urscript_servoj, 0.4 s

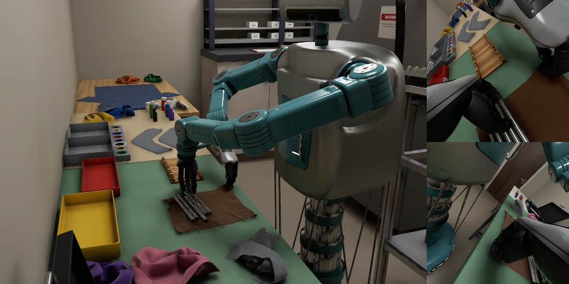R joints 56 62 -88 128 72 -38 -28, 288 -135 21, 1 6 -100, 5 100 6, 0, tips 11 53 119, 21 45 122, 3 58 126. L joints 75 -5 -92 66 75 -63 -11, 433 -107 27, -4 30 -95, -13 94 31, 46, tips 15 -17 124, 21 -78 125, 4 -78 125. Torso joints 342. Base. Camera 712 1114 589, -27 -91 -31, -96 28 0
servoj([0.9767, 1.0797, -1.5440, 2.2259, 1.2552, -0.6637, -0.4838]) # right
rq_move(255) # right
set_thumb([0.011, 0.053, 0.119]) # right
set_index([0.021, 0.045, 0.122]) # right
set_middle([0.003, 0.058, 0.126]) # right
servoj([1.3044, -0.0805, -1.5988, 1.1512, 1.3003, -1.0976, -0.1962]) # left
rq_move(132) # left
set_thumb([0.015, -0.017, 0.124]) # left
set_index([0.021, -0.078, 0.125]) # left
set_middle([0.004, -0.078, 0.125]) # left
set_torso([0.342])
set_base([0.000, 0.000, 0.0000])

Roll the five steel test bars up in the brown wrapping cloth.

servoj([0.9762, 1.0795, -1.5442, 2.2262, 1.2541, -0.6638, -0.4828]) # right
set_thumb([0.018, 0.068, 0.110]) # right
set_index([0.020, 0.035, 0.116]) # right
set_middle([0.004, 0.044, 0.120]) # right
servoj([1.3038, -0.0316, -1.5993, 1.2163, 1.2912, -1.1012, -0.1781]) # left
rq_move(133) # left
set_thumb([0.015, -0.016, 0.125]) # left
